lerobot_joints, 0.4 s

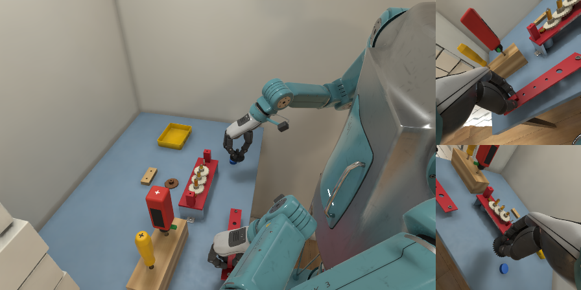R joints 5 40 -26 130 23 -72 23, 374 -193 115, 0 0 -100, 93 38 0, 5, tips 15 35 124, 23 56 125, 6 55 125. L joints 61 33 -114 128 9 -97 120, 313 129 63, 0 0 -100, -98 -22 0, 7, tips 15 -36 124, 24 -57 125, 6 -59 124. Torso joints 372. Base. Camera 254 418 657, 22 -74 -63, -96 -29 0
{"right_j1.pos": 4.6, "right_j2.pos": 40.1, "right_j3.pos": -25.9, "right_j4.pos": 130.4, "right_j5.pos": 23.2, "right_j6.pos": -71.9, "right_j7.pos": 22.6, "right_grip.pos": 6, "right_thumb_x.pos": 15.3, "right_thumb_y.pos": 35.3, "right_thumb_z.pos": 124.1, "right_index_x.pos": 23.3, "right_index_y.pos": 55.9, "right_index_z.pos": 124.9, "right_middle_x.pos": 5.9, "right_middle_y.pos": 55.2, "right_middle_z.pos": 125.3, "left_j1.pos": 61.5, "left_j2.pos": 33.0, "left_j3.pos": -113.9, "left_j4.pos": 128.0, "left_j5.pos": 9.4, "left_j6.pos": -97.4, "left_j7.pos": 120.4, "left_grip.pos": 8, "left_thumb_x.pos": 15.1, "left_thumb_y.pos": -35.7, "left_thumb_z.pos": 124.4, "left_index_x.pos": 23.5, "left_index_y.pos": -56.9, "left_index_z.pos": 125.2, "left_middle_x.pos": 5.6, "left_middle_y.pos": -59.0, "left_middle_z.pos": 124.1, "t1.pos": 371.9, "forward.pos": 0.0, "left.pos": 0.0, "turn_left.pos": 0.0}

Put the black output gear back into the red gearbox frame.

{"right_j1.pos": 21.2, "right_j2.pos": 31.1, "right_j3.pos": -30.3, "right_j4.pos": 119.6, "right_j5.pos": 25.8, "right_j6.pos": -79.0, "right_j7.pos": 20.0, "right_grip.pos": 0, "right_thumb_x.pos": 13.9, "right_thumb_y.pos": 42.4, "right_thumb_z.pos": 122.1, "right_index_x.pos": 22.7, "right_index_y.pos": 52.4, "right_index_z.pos": 123.5, "right_middle_x.pos": 6.2, "right_middle_y.pos": 50.1, "right_middle_z.pos": 123.3, "left_j1.pos": 61.4, "left_j2.pos": 33.1, "left_j3.pos": -113.9, "left_j4.pos": 128.1, "left_j5.pos": 9.4, "left_j6.pos": -97.5, "left_j7.pos": 120.4, "left_grip.pos": 0, "left_thumb_x.pos": 18.1, "left_thumb_y.pos": -49.6, "left_thumb_z.pos": 119.6, "left_index_x.pos": 21.5, "left_index_y.pos": -46.6, "left_index_z.pos": 121.2, "left_middle_x.pos": 5.7, "left_middle_y.pos": -55.2, "left_middle_z.pos": 122.8, "t1.pos": 371.9, "forward.pos": 0.0, "left.pos": 0.0, "turn_left.pos": 0.0}
